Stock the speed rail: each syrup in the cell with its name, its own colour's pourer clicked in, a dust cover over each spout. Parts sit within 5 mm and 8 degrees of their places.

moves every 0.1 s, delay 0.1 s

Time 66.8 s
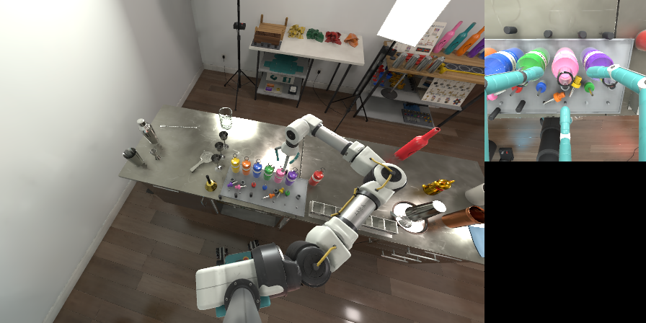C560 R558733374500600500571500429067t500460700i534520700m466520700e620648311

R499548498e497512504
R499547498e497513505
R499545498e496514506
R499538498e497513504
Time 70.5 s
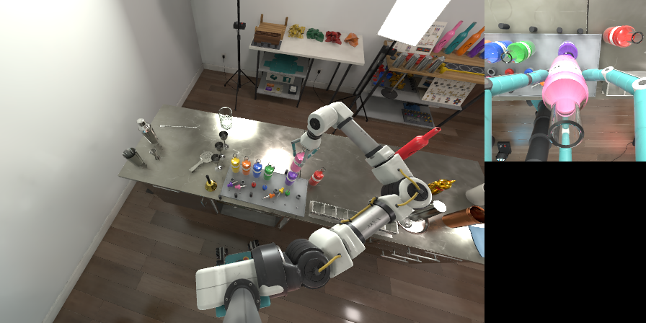C560 R576705365500600501571501429050t500468699i527516699m473516699e630645295

R559515467
R559515467
R559514467
R559514467
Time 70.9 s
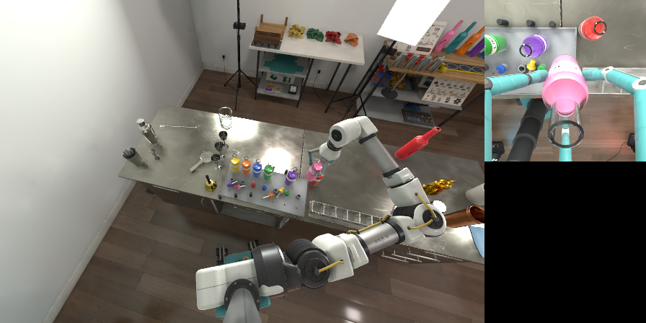C560 R596710355499600501571501429050t500468699i527516699m473516699e638653277

R559514467
R559514467e505521451
R559514467e502523456
R559514467
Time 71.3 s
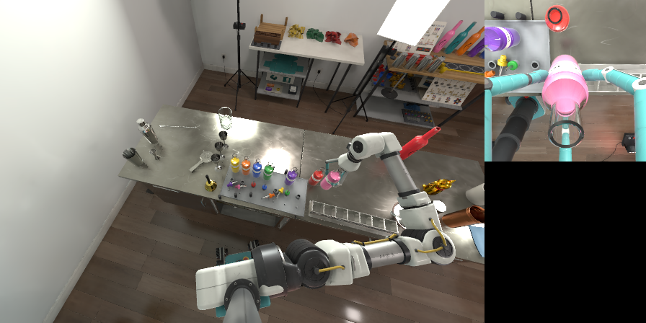C560 R616716345500600500571501429050t500468699i527516699m473516699e641660260

R559515467
R559515467
R559514467e497511469
R559514467e496511472
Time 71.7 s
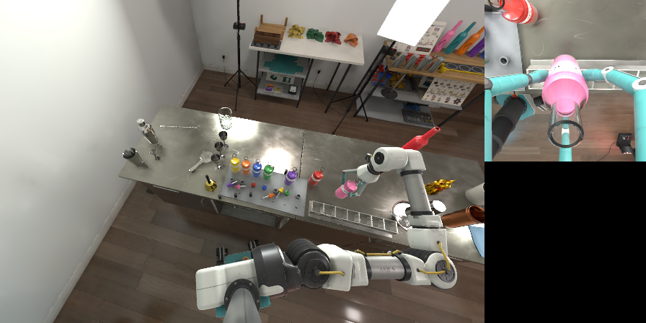C560 R636722334499600500571501429050t500468699i527516699m473516699e640667246

R559514467e496510476
R559514468e496507479
R559514468e497504484
R560514468i483491495m516489495e498502489
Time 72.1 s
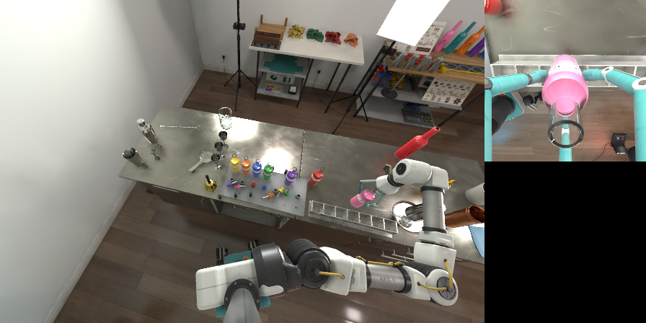C560 R657728324499600500571501429050t500468699i527516699m473516699e639671237

R559514467e499500493
R559514467e500500498
R559514468e501499503
R558514468500501499500e502498508
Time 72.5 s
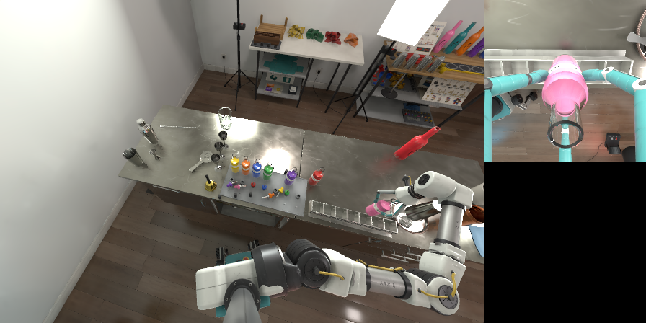C560 R677734313499600500571501429050t500468699i527516699m473515699e638671233

R558514469e503497514
R552512471e503496516
R543509476e504497520
R528505483
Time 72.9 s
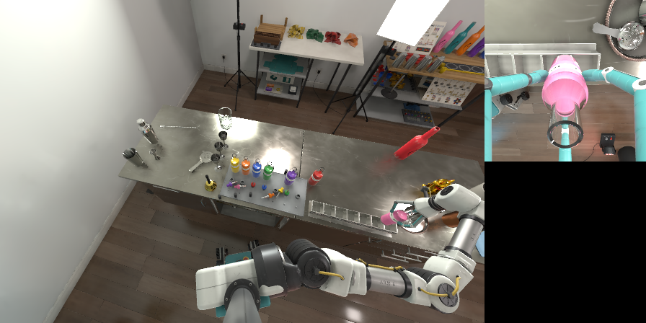C560 R697740303499600500570501429050t500468699i527516699m473515699e638671234

R514501491
hold
hold
hold
